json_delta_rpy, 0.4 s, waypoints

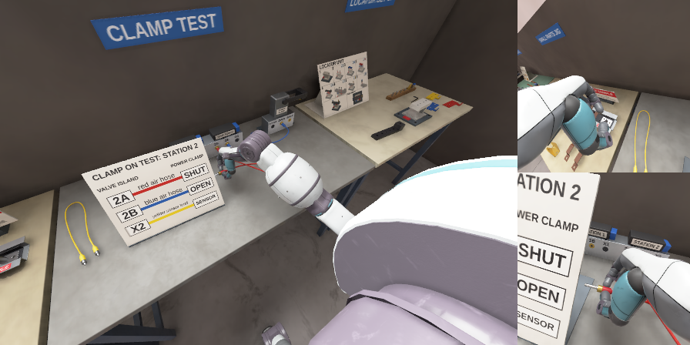R 631 -195 60, 1 37 -93, 100 -8 -2, 0, tips 24 43 132, 27 72 134, 9 56 78. L 646 394 338, 12 -8 -99, -68 -73 -2, 11, tips 24 -36 133, 26 -81 135, 8 -55 93. Base. Head -32 49. Camera 105 -41 678, 55 -35 -76, -54 -84 0

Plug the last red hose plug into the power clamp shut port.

{"right": {"position": {"x": 14.6, "y": -93.1, "z": 30.8}, "rotation": {"roll": -1.4, "pitch": 3.1, "yaw": -18.7}, "thumb": {"thumb_x": 2.4, "thumb_y": 14.0, "thumb_z": -6.5}, "index": {"index_x": 2.7, "index_y": -13.0, "index_z": -6.3}, "middle": {"middle_x": 0.0, "middle_y": 0.0, "middle_z": 0.1}}, "left": {"position": {"x": -0.2, "y": -0.3, "z": -0.3}, "thumb": {"thumb_x": 0.0, "thumb_y": 0.4, "thumb_z": 0.0}, "index": {"index_x": -0.5, "index_y": -0.7, "index_z": 0.1}, "middle": {"middle_x": 0.0, "middle_y": 0.2, "middle_z": -0.1}}, "base": {"forward": 0.0, "left": 0.1, "turn_left": 0.0}}
